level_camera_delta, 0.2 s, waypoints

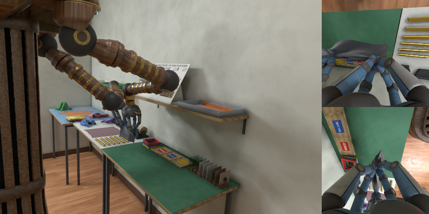R -169 417 1442, 11 98 18, -98 7 21, 2, tips 0 -8 179, 17 3 179, 2 13 181, -11 0 179. L -266 416 1583, 25 97 -3, -95 25 18, 0, tips 0 9 181, 11 1 184, -6 -9 183, -17 -1 173. Base. Camera 627, 1 17 98, 100 -5 0

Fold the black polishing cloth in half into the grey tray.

R520460460499500502498t500525483i465497476m498462471r535501473 L520460460498499502500t500482490i471499484m506528484r504500498 B500500500
